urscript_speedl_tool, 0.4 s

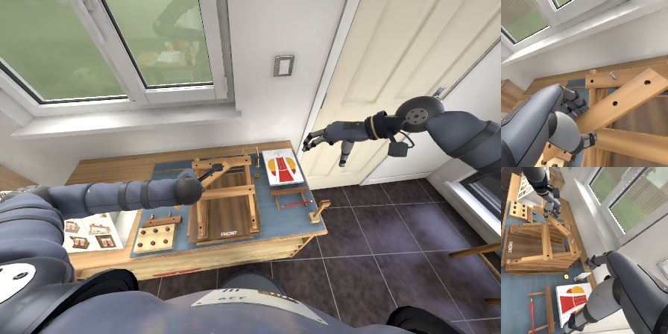R 227 387 348, -12 99 6, -87 -14 47, 96, tips 15 -12 123, 24 106 124, 7 107 125, -10 40 66, -22 39 60. L -203 562 348, 8 98 20, 64 10 -76, 35, tips 15 -22 124, 21 -72 125, 5 -72 125, -12 -72 121, -27 -70 109. Base. Head 6 52. Camera 1558, 0 79 61, 100 0 0

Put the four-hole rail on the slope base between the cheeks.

speedl(in_tool([0.000, 0.000, 0.000, 0.00, 0.00, 0.00]), a=5) # right
rq_move(0) # right
set_thumb([0.000, 0.000, 0.000]) # right
set_index([0.000, 0.000, 0.000]) # right
set_middle([0.000, 0.000, 0.000]) # right
set_ring([0.000, 0.000, 0.000]) # right
set_little([0.000, 0.000, 0.000]) # right
speedl(in_tool([0.008, 0.217, 0.081, 0.11, -0.03, 0.69]), a=5) # left
rq_move(202) # left
set_thumb([0.000, 0.000, 0.000]) # left
set_index([0.000, 0.000, 0.000]) # left
set_middle([0.000, 0.000, 0.000]) # left
set_ring([0.000, 0.000, 0.000]) # left
set_little([0.000, 0.000, 0.000]) # left
set_base([0.000, 0.000, 0.000])
set_head([0.00, 0.00])
